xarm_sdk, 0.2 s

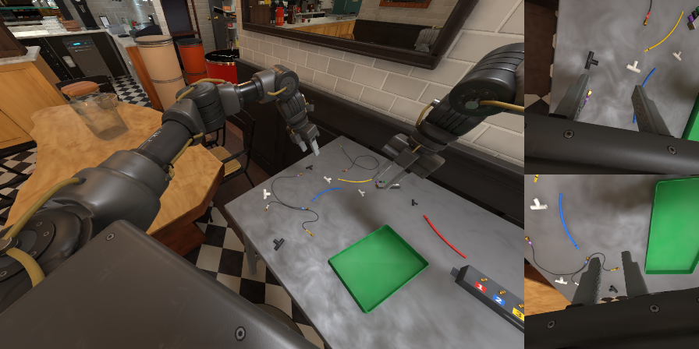R 569 -112 185, -14 21 -97, -47 -87 -12, 26. L 689 124 123, 22 -42 -88, -45 -85 29, 54. Base. Camera 121 38 555, 61 32 -73, 47 -89 0
right.set_servo_cartesian([569.0, -111.8, 185.3, -172.9, 12.6, -26.8])
right.set_gripper_position(200)
left.set_servo_cartesian([689.4, 123.8, 123.2, 161.6, -21.8, -20.7])
left.set_gripper_position(416)
base.move(0.0, 0.0, 0.0)

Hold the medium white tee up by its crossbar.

right.set_servo_cartesian([573.8, -104.3, 167.9, -177.6, 13.8, -22.2])
left.set_servo_cartesian([686.8, 76.5, 94.8, 168.9, -18.8, -27.9])
